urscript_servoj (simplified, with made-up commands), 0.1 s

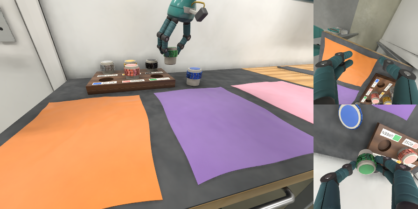R joints 86 54 -37 92 -111 95 115, 620 -187 904, 28 13 -95, -38 93 1, 41, tips 0 -29 145, 12 28 146, -12 29 147. L joints 103 77 -61 121 -79 95 88, 431 208 931, 0 0 -100, 94 33 0, 61, tips 0 40 145, 12 -39 147, -12 -38 147. Torso joints 392. Base. Head -14 29. Camera 185 -23 944, 85 -22 -48, -25 -97 0
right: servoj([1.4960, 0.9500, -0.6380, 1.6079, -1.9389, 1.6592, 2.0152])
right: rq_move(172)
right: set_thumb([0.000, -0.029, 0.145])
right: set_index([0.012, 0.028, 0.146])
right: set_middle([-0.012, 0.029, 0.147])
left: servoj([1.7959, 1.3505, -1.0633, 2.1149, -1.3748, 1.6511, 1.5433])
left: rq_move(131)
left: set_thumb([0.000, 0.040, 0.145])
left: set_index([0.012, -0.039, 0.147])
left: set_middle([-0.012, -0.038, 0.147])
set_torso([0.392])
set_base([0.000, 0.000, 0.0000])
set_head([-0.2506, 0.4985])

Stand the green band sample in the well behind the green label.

right: servoj([1.5052, 0.9119, -0.6557, 1.6701, -1.9289, 1.6693, 2.0127])
right: rq_move(202)
right: set_thumb([0.000, -0.016, 0.142])
right: set_index([0.012, 0.019, 0.144])
right: set_middle([-0.012, 0.019, 0.144])
left: rq_move(129)
left: set_thumb([0.000, 0.041, 0.145])
left: set_middle([-0.012, -0.039, 0.147])
set_head([-0.2530, 0.4982])
